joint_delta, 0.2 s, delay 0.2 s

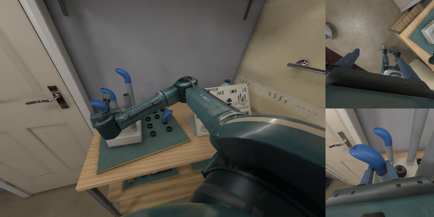R joints 88 32 -102 112 12 -88 -77, 582 -127 235, 93 -18 -32, -20 -98 -3, 34. L joints -22 143 40 74 136 -106 20, 435 323 496, 0 0 -100, 0 -100 0, 110. Torso joints 466. Base. Head -41 36. Camera 95 -57 548, 61 -53 -58, -66 -75 0

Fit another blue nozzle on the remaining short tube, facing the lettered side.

R494497497494501504501494 L499501500498500499499500 B500500500
